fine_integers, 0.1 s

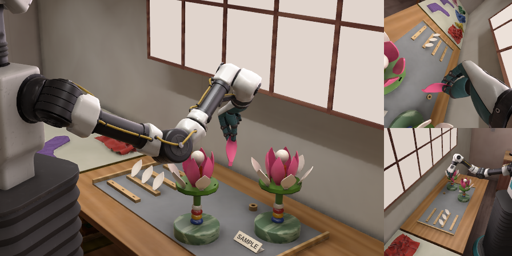R 565 -412 298, 11 -13 -98, 50 87 -6, 0, tips 15 37 125, 25 51 126, 6 50 126, -10 41 61, -22 40 55. Base. Camera -991 -1068 915, 84 43 -33, 46 -89 1
56470,-41189,29775,7647,28933,-1468,0,1535,3704,12495,2467,5052,12554,628,5006,12582,-973,4101,6061,-2155,3989,5459,0,0,0

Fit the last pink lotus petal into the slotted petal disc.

56159,-41193,29995,7461,28960,-1384,0,1614,4290,12346,2300,4710,12463,586,4620,12387,-978,4111,6049,-2133,3989,5451,-3,-14,0
